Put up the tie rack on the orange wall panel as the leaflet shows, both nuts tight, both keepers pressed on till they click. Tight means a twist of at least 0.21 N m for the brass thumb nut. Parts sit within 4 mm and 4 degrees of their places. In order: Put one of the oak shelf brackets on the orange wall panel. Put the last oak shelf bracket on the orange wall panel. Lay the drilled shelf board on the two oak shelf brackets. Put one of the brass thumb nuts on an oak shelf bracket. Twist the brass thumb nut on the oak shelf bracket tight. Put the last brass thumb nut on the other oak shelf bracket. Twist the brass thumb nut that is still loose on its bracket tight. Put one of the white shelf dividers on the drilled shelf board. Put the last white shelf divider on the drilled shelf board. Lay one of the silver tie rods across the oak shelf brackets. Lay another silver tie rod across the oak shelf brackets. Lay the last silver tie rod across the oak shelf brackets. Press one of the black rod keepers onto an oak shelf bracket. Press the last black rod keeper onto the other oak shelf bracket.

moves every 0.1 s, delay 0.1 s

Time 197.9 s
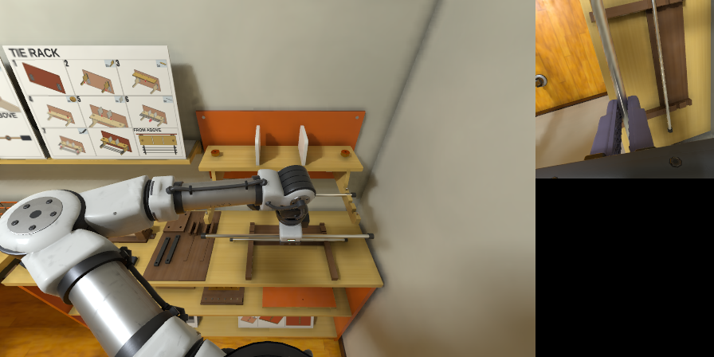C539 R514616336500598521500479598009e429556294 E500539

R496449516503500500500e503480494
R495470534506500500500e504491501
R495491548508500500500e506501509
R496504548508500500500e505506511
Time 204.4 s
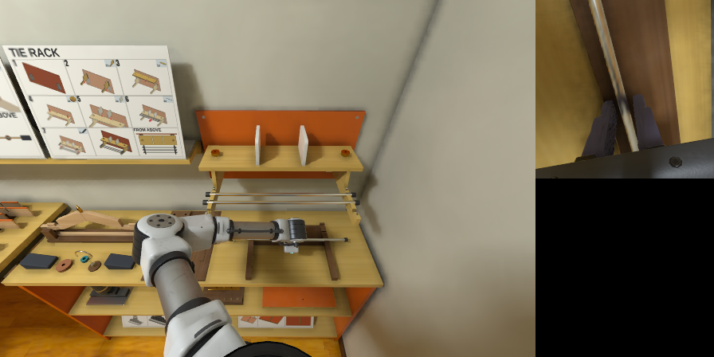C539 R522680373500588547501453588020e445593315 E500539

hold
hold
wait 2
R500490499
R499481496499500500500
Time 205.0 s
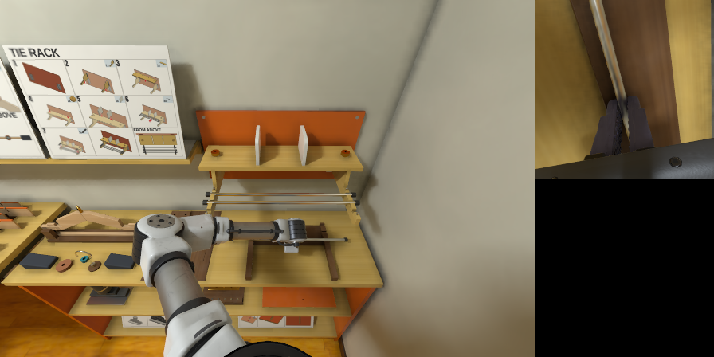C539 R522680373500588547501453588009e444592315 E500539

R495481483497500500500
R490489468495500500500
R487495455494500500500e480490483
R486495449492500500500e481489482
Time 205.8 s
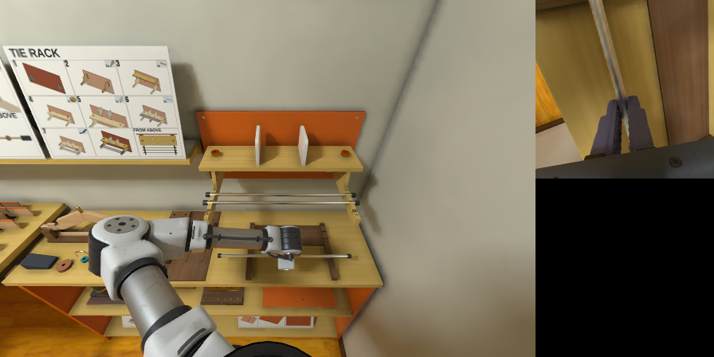C539 R515667346501594533501467594009e432579303 E500539

R505446486495500500500
R506445489495500500500
R506445491495500500500e501466495
R506445491496500500500e502466494
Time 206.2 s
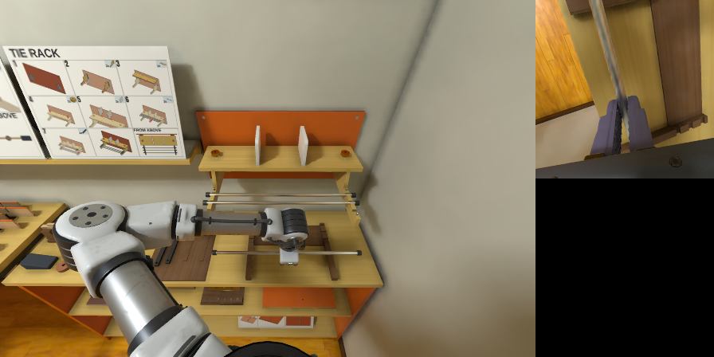C539 R517645340500596526501474596009e431566301 E500539

R504444492496500500500e501470492
R502444493496500500500e500473490
R497444496e497475486
R492446500500500500500e496478483
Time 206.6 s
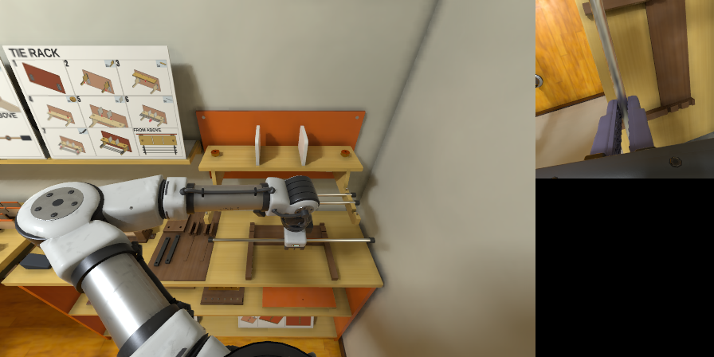C539 R518623337500598521501479598009e431554297 E500539

R488452513504500500500e493483482
R486462526508500500500e495489486
R488477532509500500500e497495492
R491489529509500500500e498500496
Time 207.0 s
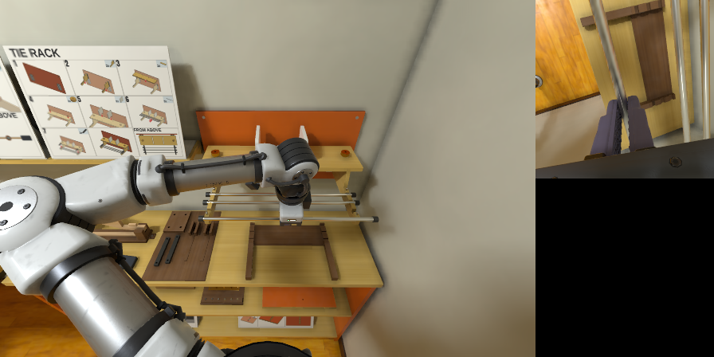C539 R513605343500596528501472596009e429550291 E500539

R496497518506500500500
hold
R500500501
hold
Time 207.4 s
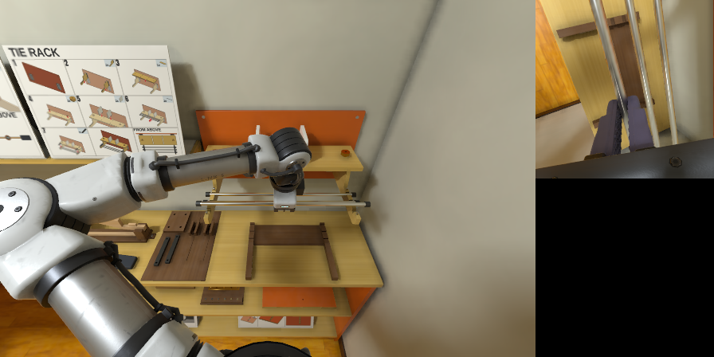C539 R511604349500594534501466594009e429550291 E500539

hold
R500504502503500500500
R500507504506500500500
R499510505508500500500
R499510505509499500500
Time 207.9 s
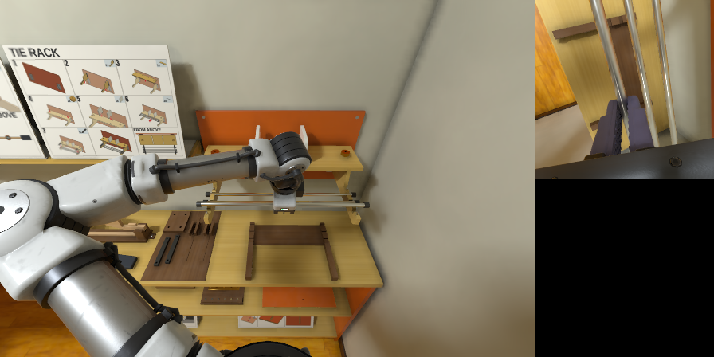C539 R511606351500592539501461592009e428551290 E500539

R499510504507499500500
R500510503505500500500
R500510502
R500510501501500500500
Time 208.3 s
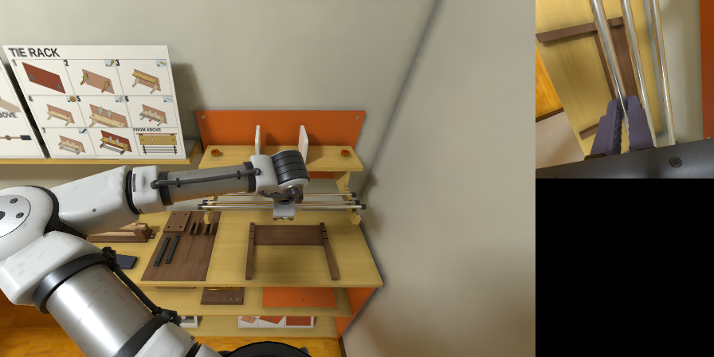C539 R511610352500588547500453588009e427553290 E500539

R500510500e500501501
R500510500
R500506500
hold
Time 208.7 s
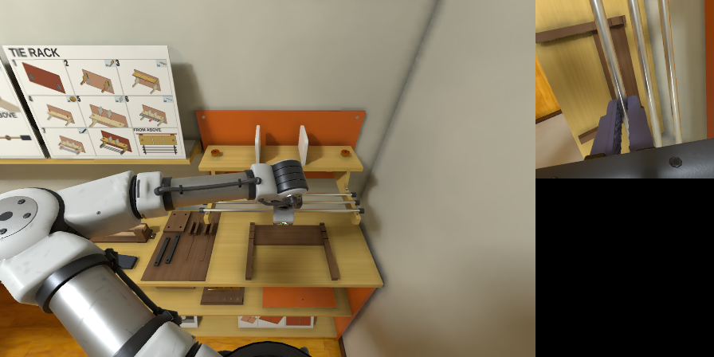C539 R511614352500588547500453588009e427554291 E500539

hold
R500501500500500500515
R500501500500500500511
hold
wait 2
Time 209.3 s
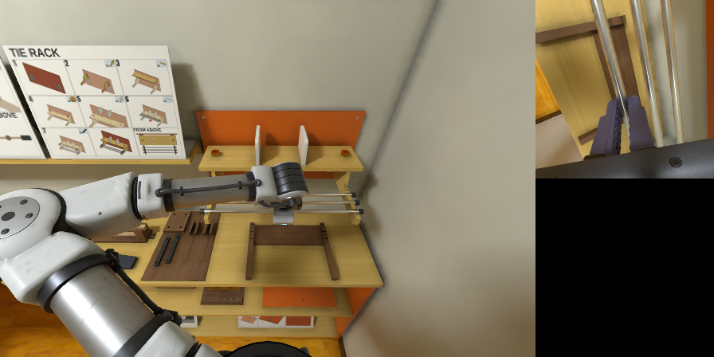C539 R511614352500588547500453588020e427554291 E500539

hold
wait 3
R499488494
R495477488500499500500
R479473486498493499500
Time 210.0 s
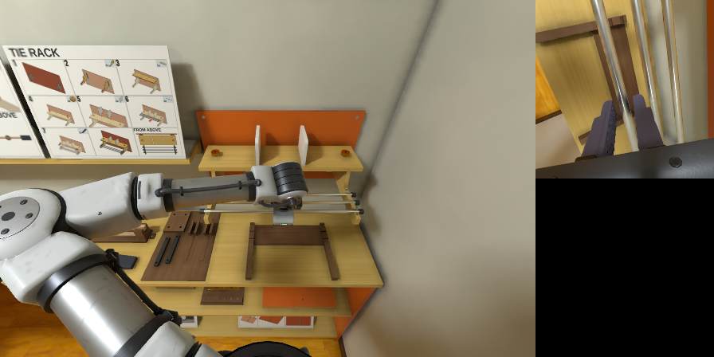C539 R511611351500588547500453588020e426553288 E500539

R462478489497488497500e483495462
R450482491496484496500e480499454
R446485491496482495500e482504454
R446490491495482495500e484507456
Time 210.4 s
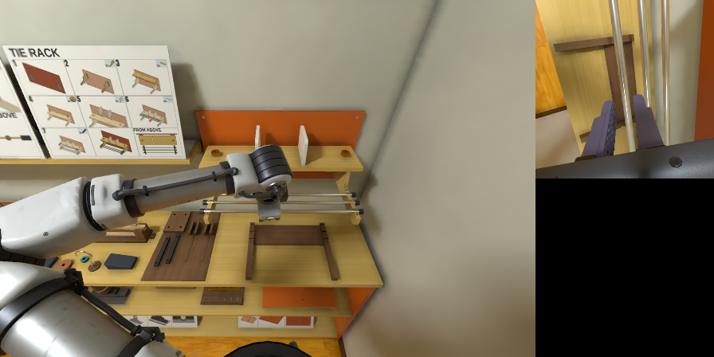C539 R495603346496590544483456588020e419552272 E500539

R445495491495482495500e488507458
R445503490495482496500e489509459
R446508488495482496500e491511461
R447514488496482496500e493513463
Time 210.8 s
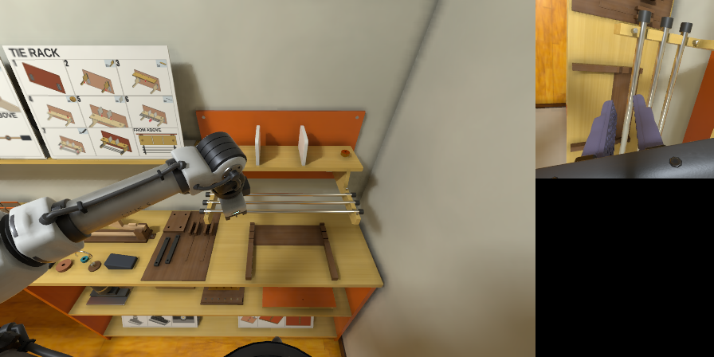C539 R473602343492593536459464584020e415556255 E500539

R448518488496483496500e495514466
R449522488496483496500e496516469
R450523489495483496500e497514473
R453526492495482496500e498513481
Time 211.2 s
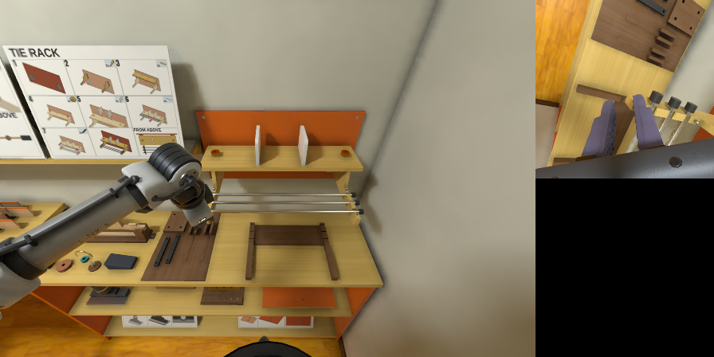C539 R452609338490595528438472573020e413562242 E500539

R455529497495482496525e498513489
R459533502496482496500e498515498
R462536506496482496500e498516506
R467540510496482496500e498517514
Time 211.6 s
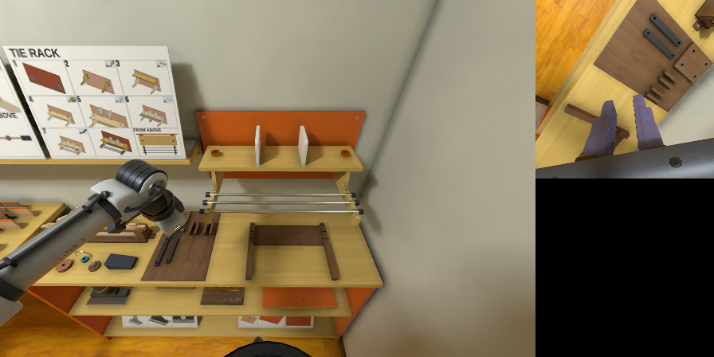C539 R435622337491598519420481557030e412569240 E500539

R470542514495482496500
R473543518496482496500
R476544520496482496500
R477545520496482496500
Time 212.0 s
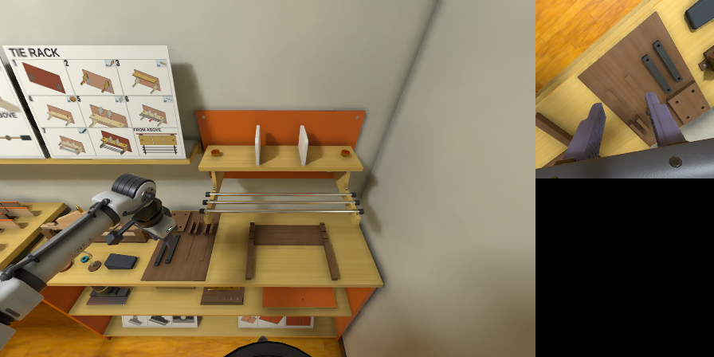C539 R423639343493599511407490536045e411577249 E500539

R477545520496483496500e502521527
R477544520496483496500
R478541520497484496500
R483534516498487497500
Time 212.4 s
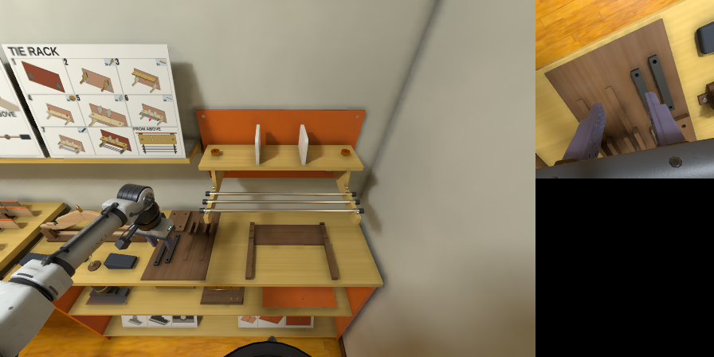C539 R414656350497600503401497513045e412586260 E500539

R488525512498490498500
R494513507
R497504503500498500500
hold
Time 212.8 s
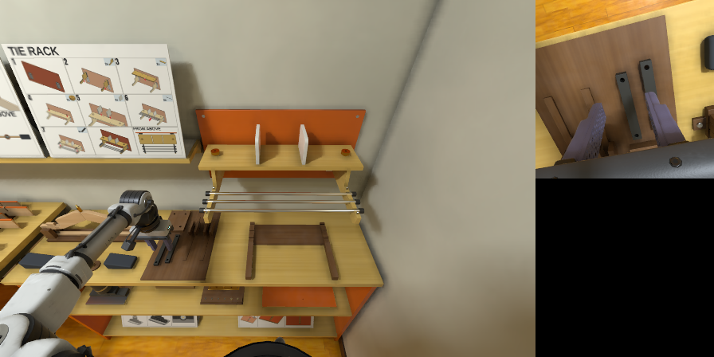C539 R409665354500600500400500501045e414590265 E500539

R500499500
hold
hold
hold
